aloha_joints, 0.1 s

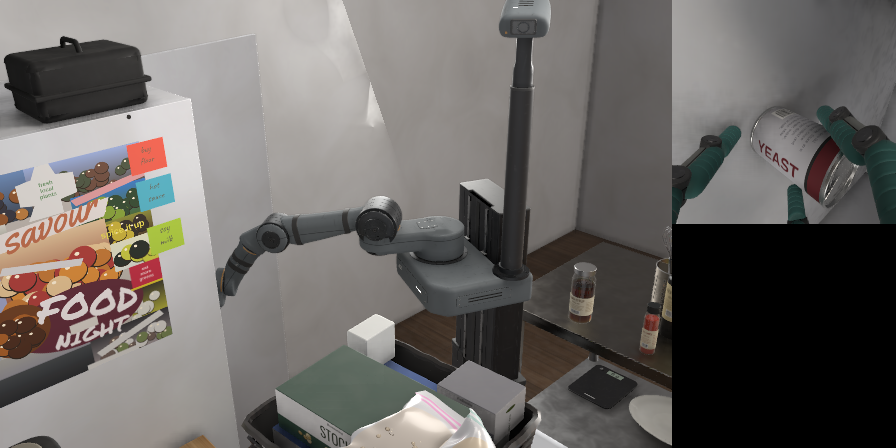R joints 9 22 93 50 80 35 -97, 808 -200 930, 69 17 -70, 20 89 41, 88. Torso joints 979. Base. Camera 728 1495 2078, -23 -88 -41, -96 27 -5
[0.152, 0.378, 1.631, 0.876, 1.397, 0.603, -1.688, 0.69, 0.979, 0.000, 0.000, 0.000]

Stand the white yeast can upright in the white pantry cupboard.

[0.147, 0.384, 1.624, 0.885, 1.398, 0.604, -1.692, 0.69, 0.979, 0.000, 0.000, 0.000]
